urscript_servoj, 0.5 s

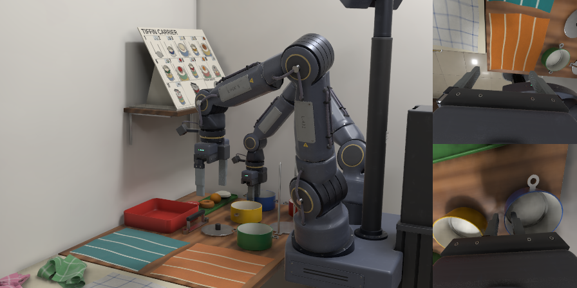R joints 8 39 -13 97 -17 39 2, 473 -334 41, 0 0 -100, -11 -99 0, 27. L joints -23 0 -16 116 -21 68 16, 339 236 247, 0 0 -100, 0 -100 0, 110. Torso joints 517. Base. Camera -339 1480 625, 46 -87 -18, -88 -47 1
servoj([0.1377, 0.6815, -0.2219, 1.6938, -0.3049, 0.6892, 0.0351]) # right
rq_move(192) # right
servoj([-0.4053, -0.0053, -0.2723, 2.0254, -0.3740, 1.1924, 0.2847]) # left
rq_move(0) # left
set_torso([0.517])
set_base([0.000, 0.000, 0.0000])

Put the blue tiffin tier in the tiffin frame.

servoj([0.1401, 0.6776, -0.2202, 1.6976, -0.3034, 0.6864, 0.0326]) # right
rq_move(236) # right
